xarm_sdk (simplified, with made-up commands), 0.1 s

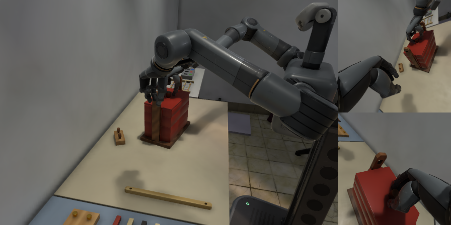R 574 143 205, -1 0 -100, 86 52 -1, 29, tips 16 24 123, 26 70 124, 6 69 124, -13 42 63. L 479 422 304, 0 0 -100, -88 48 0, 20, tips 17 -29 124, 25 -65 125, 6 -65 124, -13 -40 67. Base. Camera 114 1053 636, 40 -79 -46, -89 -46 4
right.set_servo_cartesian([573.6, 142.7, 205.2, -179.4, -0.6, 121.2])
right.set_gripper_position(260)
right.move_thumb(16.4, 23.6, 123.4)
right.move_index(25.6, 69.6, 124.5)
right.move_middle(5.6, 69.5, 124.0)
right.move_ring(-13.3, 41.7, 62.6)
left.set_servo_cartesian([479.5, 421.5, 303.9, -179.9, -0.2, -118.8])
left.set_gripper_position(175)
left.move_thumb(16.6, -28.9, 123.7)
left.move_index(25.2, -65.2, 124.9)
left.move_middle(5.6, -65.1, 124.5)
left.move_ring(-13.1, -40.5, 66.8)
base.move(0.0, 0.0, 0.0)

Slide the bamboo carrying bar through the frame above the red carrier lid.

right.set_servo_cartesian([573.3, 141.6, 223.0, -179.4, -0.6, 121.2])
right.set_gripper_position(263)
right.move_thumb(16.5, 23.3, 123.4)
right.move_index(25.2, 69.7, 124.4)
right.move_middle(5.6, 69.6, 123.9)
right.move_ring(-13.4, 40.8, 66.0)
left.set_servo_cartesian([474.3, 429.2, 292.7, -179.9, -0.2, -122.3])
left.set_gripper_position(257)
left.move_thumb(16.6, -24.2, 123.8)
left.move_index(25.1, -69.9, 124.9)
left.move_middle(5.6, -69.7, 124.5)
left.move_ring(-13.1, -40.5, 67.0)
